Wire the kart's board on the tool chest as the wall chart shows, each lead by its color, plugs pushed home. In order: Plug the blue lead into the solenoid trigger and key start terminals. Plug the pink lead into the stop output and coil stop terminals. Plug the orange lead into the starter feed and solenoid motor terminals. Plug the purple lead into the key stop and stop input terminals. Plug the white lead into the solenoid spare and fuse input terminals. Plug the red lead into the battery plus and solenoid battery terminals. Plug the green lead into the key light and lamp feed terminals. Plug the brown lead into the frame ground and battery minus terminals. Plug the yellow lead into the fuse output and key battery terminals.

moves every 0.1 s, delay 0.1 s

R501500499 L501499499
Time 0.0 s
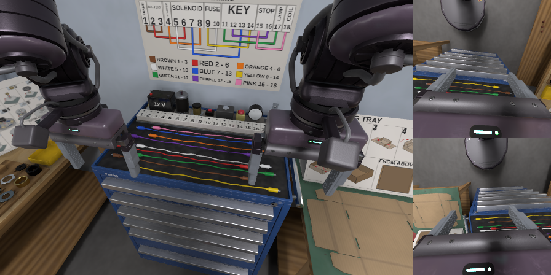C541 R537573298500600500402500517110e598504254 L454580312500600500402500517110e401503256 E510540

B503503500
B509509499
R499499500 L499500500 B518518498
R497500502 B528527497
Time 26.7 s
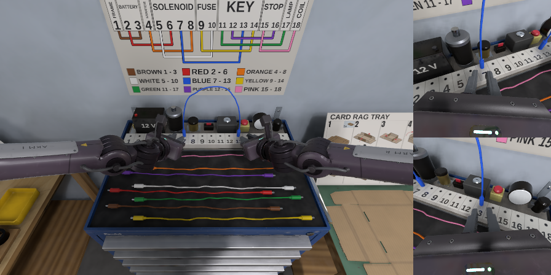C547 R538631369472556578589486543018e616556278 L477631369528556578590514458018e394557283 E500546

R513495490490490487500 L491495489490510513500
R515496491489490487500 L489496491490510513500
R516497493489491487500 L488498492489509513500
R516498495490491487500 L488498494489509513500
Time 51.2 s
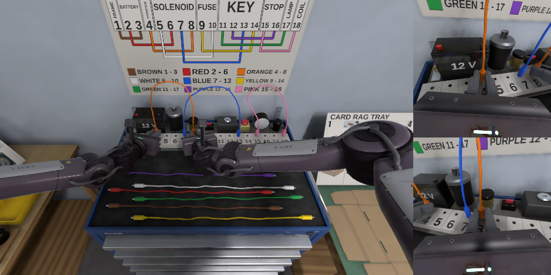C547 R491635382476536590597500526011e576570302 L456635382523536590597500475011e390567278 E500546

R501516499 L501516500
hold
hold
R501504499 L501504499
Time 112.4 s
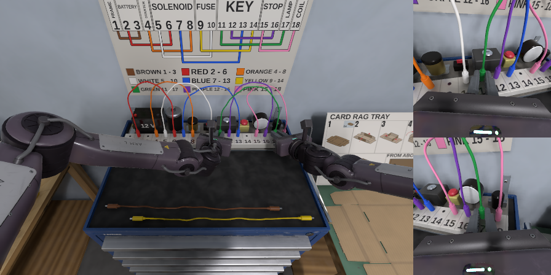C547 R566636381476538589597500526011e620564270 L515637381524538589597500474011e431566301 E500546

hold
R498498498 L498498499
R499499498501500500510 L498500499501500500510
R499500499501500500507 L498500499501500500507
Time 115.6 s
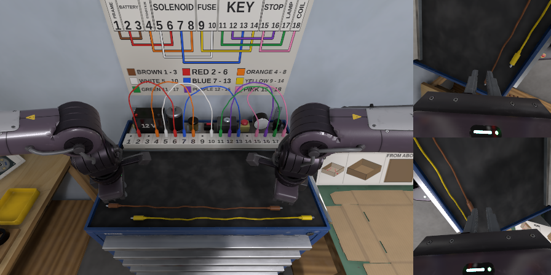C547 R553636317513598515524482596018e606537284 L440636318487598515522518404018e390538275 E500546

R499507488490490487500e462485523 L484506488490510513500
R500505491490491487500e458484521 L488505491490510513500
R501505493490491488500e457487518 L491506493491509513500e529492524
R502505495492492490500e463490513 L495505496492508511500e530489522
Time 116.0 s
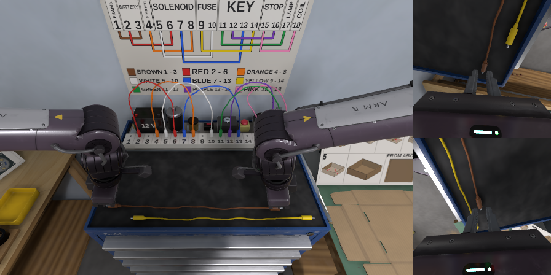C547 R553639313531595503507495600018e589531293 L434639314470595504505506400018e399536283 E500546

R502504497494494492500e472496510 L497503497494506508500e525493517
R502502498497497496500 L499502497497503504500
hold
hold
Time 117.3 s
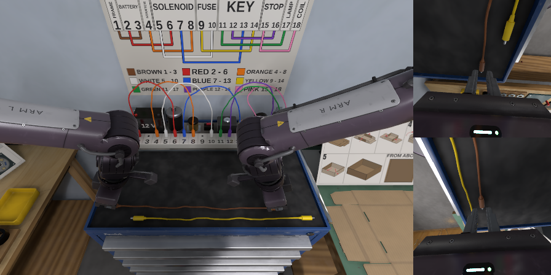C547 R554640313537593500501500600018e582530295 L434640314463593500499500400018e405534288 E500546

R499512499 L499512500
R499514499 L500513500
R500511500 L500511500
R500509499 L500509499
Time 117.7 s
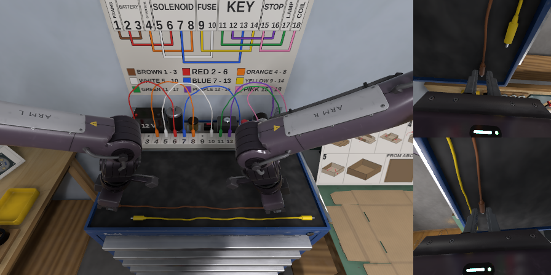C547 R553645313537593500501500600018e581533297 L433645314462593500498500400018e407536289 E500546

R500506498 L501506498
R501504498 L501504498
R501503499 L500503499
hold
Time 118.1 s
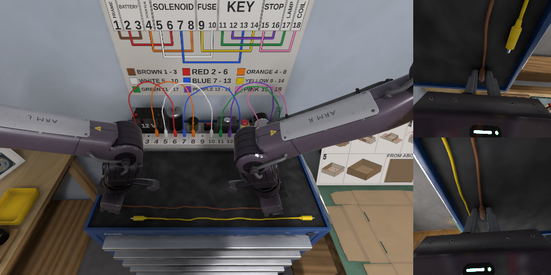C547 R553648313537593500501500600018e580535298 L434648314462593501498500400018e407538290 E500546

hold
hold
R501502500500500500482 L500502499500500500482
hold
hold
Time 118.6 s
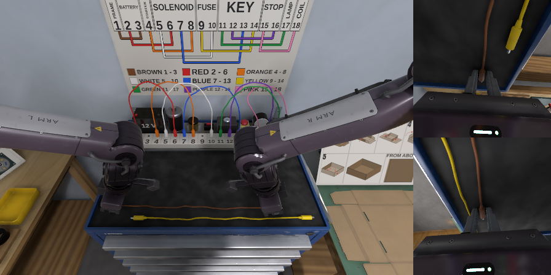C547 R553648313537593500501500600018e580535298 L434648315462593501498500400017e408538291 E500546

hold
hold
hold
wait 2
R500495499502502502500 L500495500502499497500
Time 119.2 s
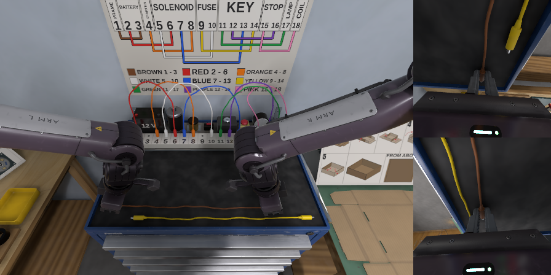C547 R553648313537593500501500600011e580535299 L434648315462593501498500400011e408538291 E500546

R500489499503503505500 L500489500503497495500
R500486499505504507500 L501485499505495493500
R500486499506506508500 L501485498506494491500
R498486500506506509500 L501486500507493491500
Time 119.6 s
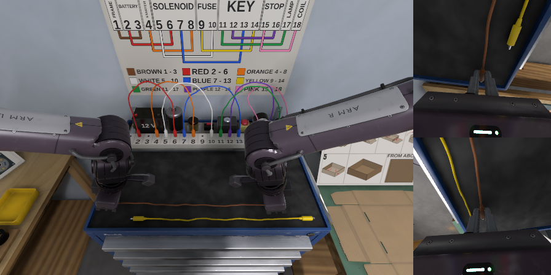C547 R553644312530595503507495600011e586532294 L434644314470595504504506400011e402536285 E500546

R497487502506506509500 L500487502506493491500
R497489503506506509500 L500489503506494491500
R496490505506506509500 L500490505506494491500
R495490506506506510500 L500490506506494491500
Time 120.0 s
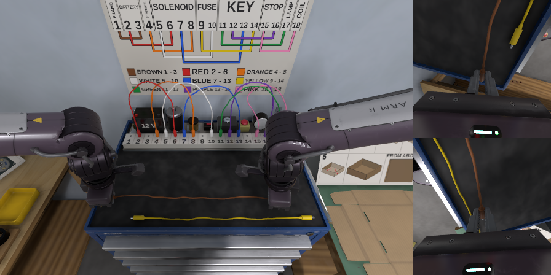C547 R552638314517598510518487598011e597530289 L433638316483598511515514402011e391536275 E500546

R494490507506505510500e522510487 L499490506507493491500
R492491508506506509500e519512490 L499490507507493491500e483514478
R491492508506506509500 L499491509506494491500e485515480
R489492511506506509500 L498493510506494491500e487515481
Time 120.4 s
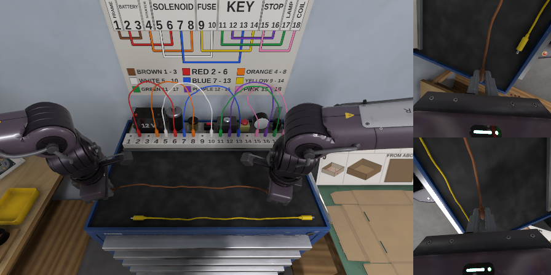C547 R548634319503598519530481594011e607533282 L433634320497598521529521407011e381542263 E500546

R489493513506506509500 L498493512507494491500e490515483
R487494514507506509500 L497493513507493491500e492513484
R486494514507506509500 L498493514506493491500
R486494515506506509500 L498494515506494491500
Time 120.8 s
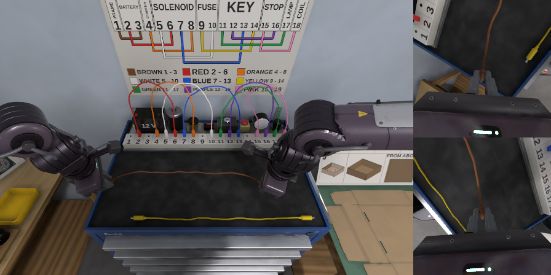C547 R542631325492595529541477588011e611535280 L432631326507595530542524412011e377547254 E500546

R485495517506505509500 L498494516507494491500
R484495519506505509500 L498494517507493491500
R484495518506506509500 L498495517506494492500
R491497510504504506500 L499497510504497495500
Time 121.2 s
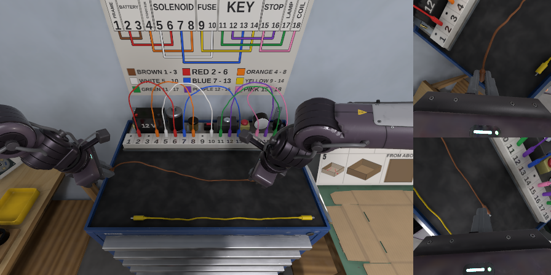C547 R536629333483592537551476583000e611537280 L431629333515591539552526419011e375550250 E500546

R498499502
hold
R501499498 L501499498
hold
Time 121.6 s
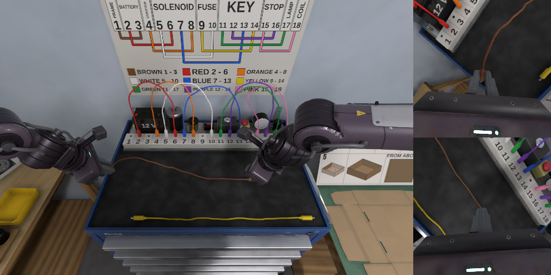C547 R534629334481590539553476581000e611538280 L430629335517589542554527420011e374551248 E500546

R501500500499500499518
R502501499495498494500
R504502498492495489500
R504504500490493487500 L500499499
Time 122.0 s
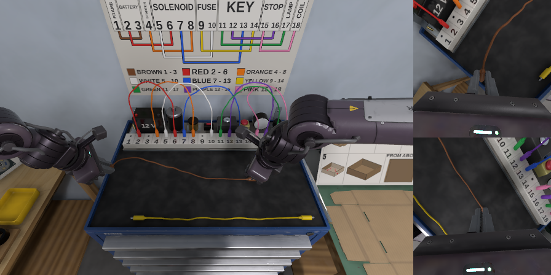C547 R535630334487594532548477585018e606536284 L430629335517589541554527420011e374551248 E500546

R505507501489493486500
R506509502489494486500
R507510502489494486500
R507511502489494486500
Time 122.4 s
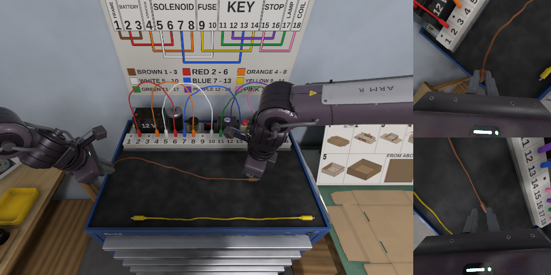C547 R537633335503598518537482591018e596534291 L430629335517589541554527420011e375551248 E500546

R507511503490494487500
R507510503490494487500
R507509502490493486500
R506507500490493486500e453504511
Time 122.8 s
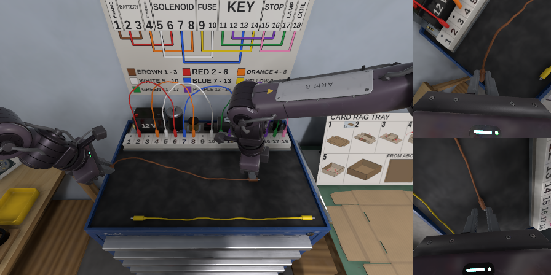C547 R540638337525597501523493597018e575535299 L430629335517589541554527420011e375551248 E500546

R505505499490494487500e451501507
R503501499494497492500e467500503
hold
hold
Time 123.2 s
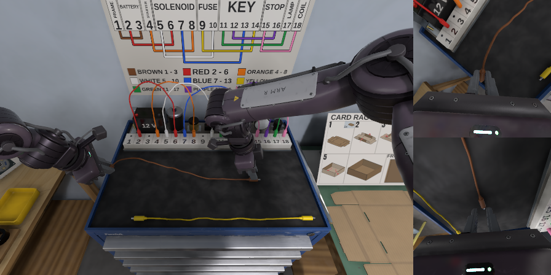C547 R541640337537592493517500598018e563535301 L431629335517589541554527420011e375551248 E500546

hold
hold
hold
hold
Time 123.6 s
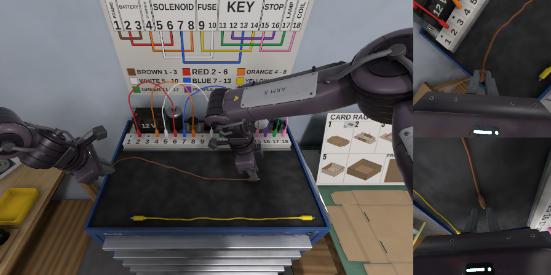C547 R541640337537593494517500598018e562535301 L431629335517589541554527420011e374551248 E500546

R500507499500492500500
R501514500500485500500
R501515499500488501500
R501512499
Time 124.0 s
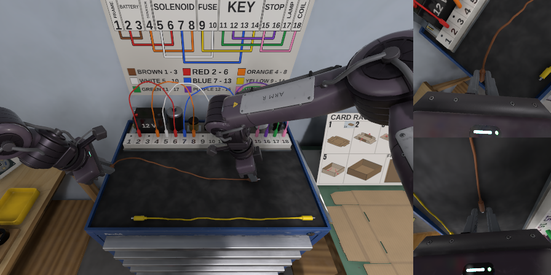C547 R541645337538593499503500600018e562536301 L431629335517589541554527420011e375551248 E500546

R502509499
R501506499
R500505499
R501503499
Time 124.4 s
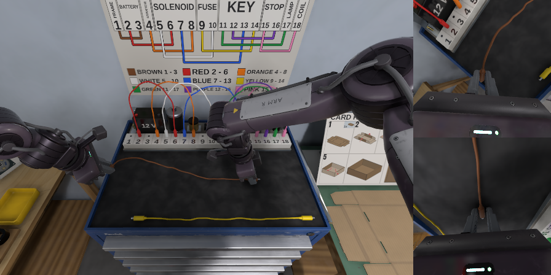C547 R541648338537593499502500600018e562538302 L431629335517589541554527420011e375551248 E500546

hold
R501502498500500500482
hold
hold
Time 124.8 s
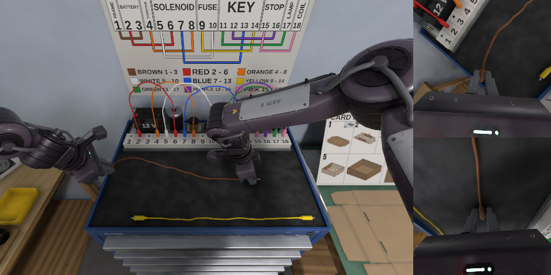C547 R541648338538593499502500600018e562539302 L431629335517589541554527420011e375551248 E500546

hold
hold
hold
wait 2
R501495499502501502500
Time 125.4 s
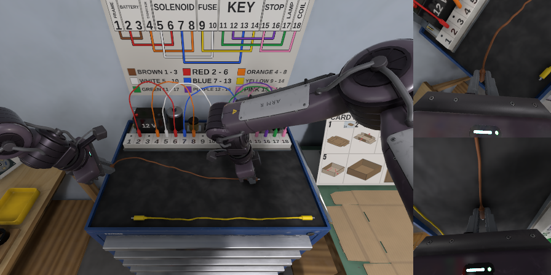C547 R541648338538593499502500600011e562539302 L431629335517589541554527420011e375551248 E500546

R501489499503503505500
R500485499505505507500
R500485499506506509500 L502498499
R500487499506506509500 L501498500
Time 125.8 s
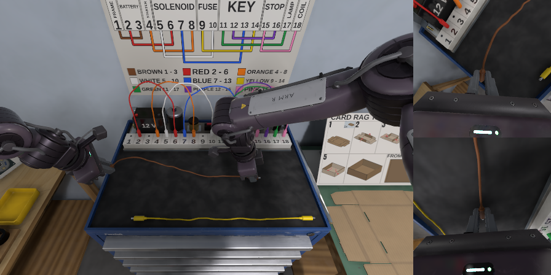C547 R540643337530595503508495600011e571534299 L431629335517589541554527420011e375550248 E500546

R500487500506506509500 L501498500
R500488501506506509500 L501498501
R500489502506506509500 L501498502
R501491502506505509500 L501498502
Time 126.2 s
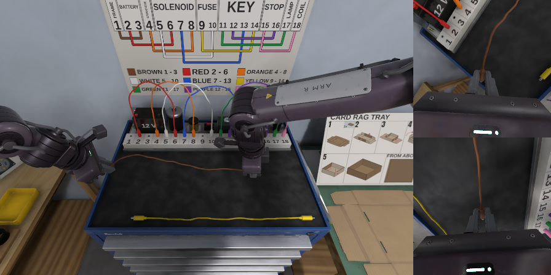C547 R540638338517598510518487598011e582531296 L431628336517589541554527420011e375550249 E500546

R501491503506505510500 L501498503
R500490504506506510500 L501498504
R500491504506506509500 L501498504
R499492504506506509500 L501498505
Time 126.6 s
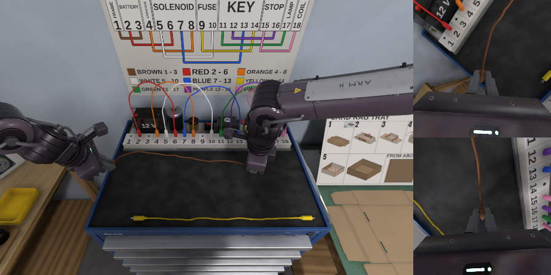C547 R540634340504598518529482594011e593531291 L430628338517589541554527420011e375550251 E500546

R498493506506506509500 L500498506
R497493507506506509500 L500498507
R497494507506506509500 L501499508
R496494507507506509500e512503493 L501498508
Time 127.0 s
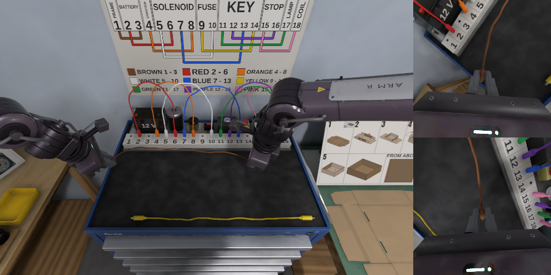C547 R538631344493596527540478589011e600533287 L430628341517589541554527420011e376549254 E500546

R495494508507506510500 L501498509
R493495509506505510500 L501498510502499498500
R491496509506505509500 L501498510503497496500
R488496510506506509500 L500498510504495494500
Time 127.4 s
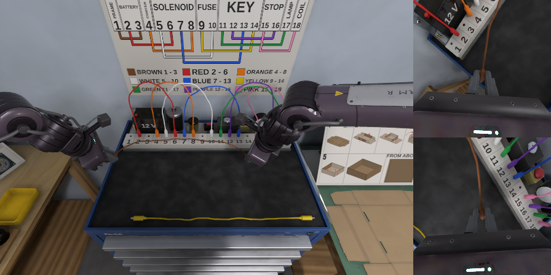C547 R535629348483591537551476583011e605535285 L430627346519588543555527421011e377549255 E500546

R485495511506506509500 L500498511506494493500
R482496511507506509500 L500498512506494492500
R478497511507506509500 L501498512506494491500
R473497512506506509500 L501498513507494491500
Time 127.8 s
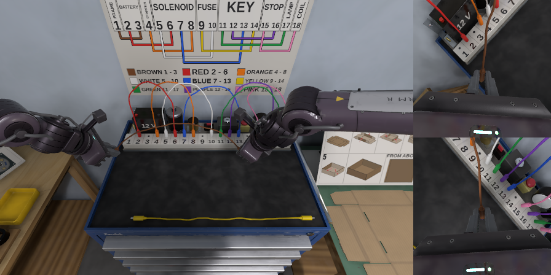C547 R528628353475584547562476575011e605539286 L430627352524582551565526428011e376551253 E500546

R468498513506506509500 L501498513507494491500
R462499512507505509500e480510516 L500499513506494491500
R458498512507505510500e474508518 L501500513506494491500
R455498512507506510500e470511519 L501499513506494492500
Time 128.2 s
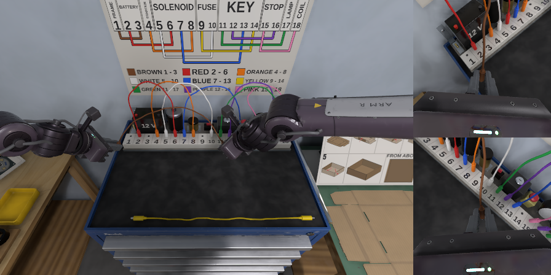C547 R512627359468576557571479567011e596542293 L430627358529573561575522437011e375553252 E500546

R454498512506506509500e468517519 L501499513507494492500
R451499512506506509500e464518518 L502499513507494491500
R450499512507506509500e460518517 L502500513506494491500
R450500511507506509500e459519513 L501500512506494492500
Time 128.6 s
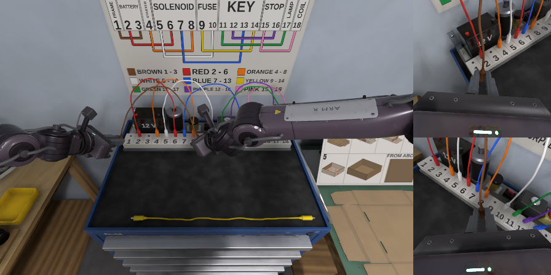C547 R491627365464565567580484558011e581549300 L431627364532563570583517446011e376555252 E500546

R450500511507506509500e456520512 L501500512506493492500
R451500511507506510500 L502500512507493491500
R453500511506505510500 L502500512507494491500
R457501511506505509500 L501501511506494492500
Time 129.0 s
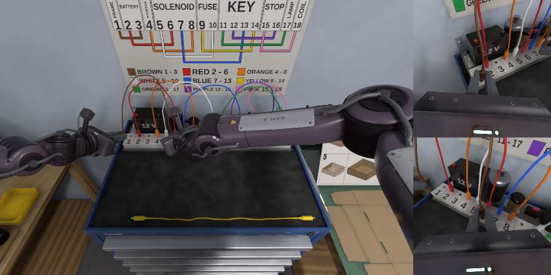C547 R472627370463555575586489550011e567556303 L431627370532553578589511455011e377557254 E500546

R460501510507506509500 L501501511506494492500
R464501510507506509500 L501502510506494491500
R470502510506505508500 L502503509506494492500
R483503510504503505500 L502503509504496495500
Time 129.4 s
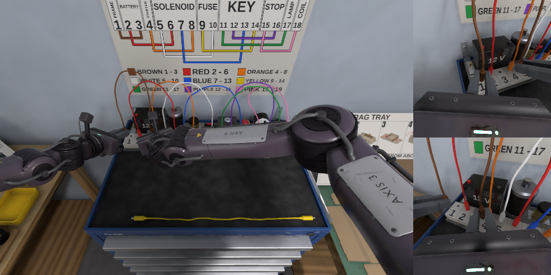C547 R451629376463541584591499541011e546567302 L431629376531540586594502465011e379561259 E500546

R495503509502501502500 L501503510e507503514
R502503509 L502503509e507500514
R503504508 L502504508
L501503504
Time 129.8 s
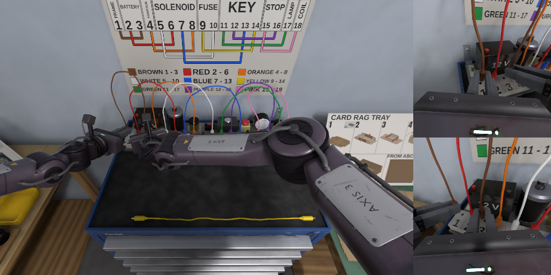C547 R448631380464538585592501539011e543569300 L431631380530537588595499468011e381562263 E500546

hold
R500499498
hold
hold
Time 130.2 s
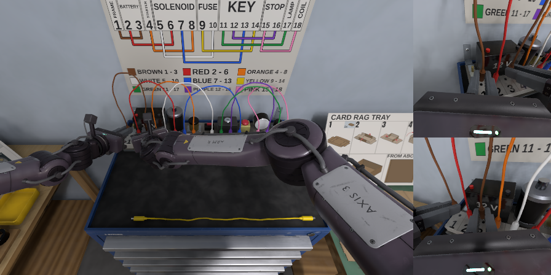C547 R448631381464538585592500539011e542569300 L431632381530537588595500468011e382562264 E500546

hold
hold
hold
R502498498
hold
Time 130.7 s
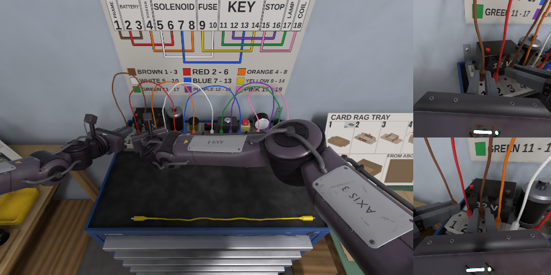C547 R448632381464538585592500539011e542569300 L431632381530537588595500468011e381562264 E500546

hold
R502499499
hold
R502501499 L501500499
R502503498 L501503498
R501504498 L502504498
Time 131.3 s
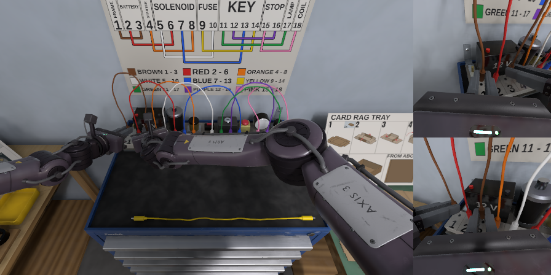C547 R449632381464538585592500539011e542570300 L431632381530537588595500468011e382562264 E500546

R501504498 L502504498
R501504498 L501504499
R501506498 L501506499
R502510499 L501510499
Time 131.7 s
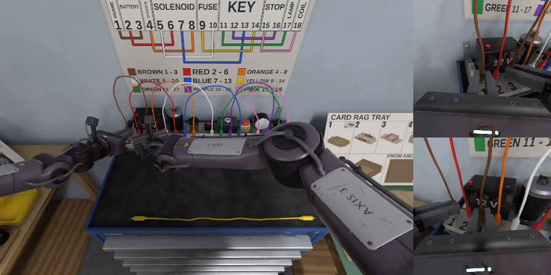C547 R449634381464538585592500539011e541571300 L431634381530537588595500468011e382564265 E500546

R502515499 L501516499
R501517499 L501517499
L501516500
hold
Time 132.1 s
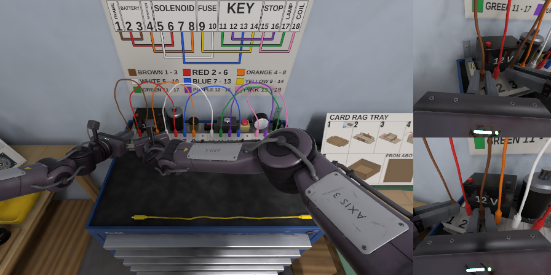C547 R448637383464535586592501539011e538574300 L431637383530535589595500468011e383566269 E500546

hold
R501504499 L501504499
R501498499 L501498499
R502497499 L501496499
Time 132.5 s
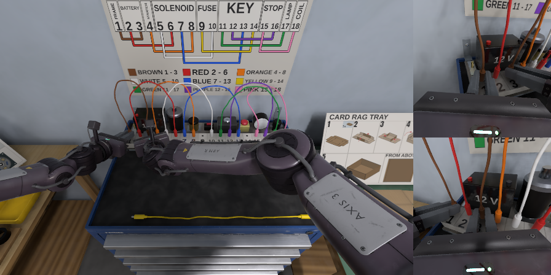C547 R448637382464537586592500539011e540573300 L431637382530537588595500468011e382565267 E500546

hold
R502496499
hold
R502497499
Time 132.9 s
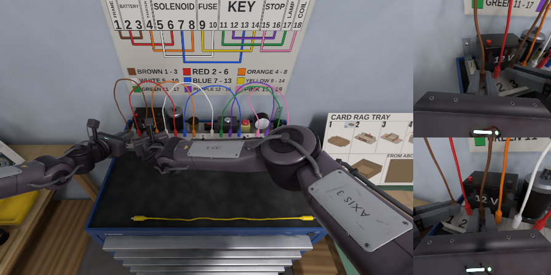C547 R449636381464538585592500539011e541572299 L431636381530538587595499468011e383564265 E500546

R502498499 L501498499
R502500499501500500510 L501499499501500500510
R502500499501500500507 L501499499501500500507
hold
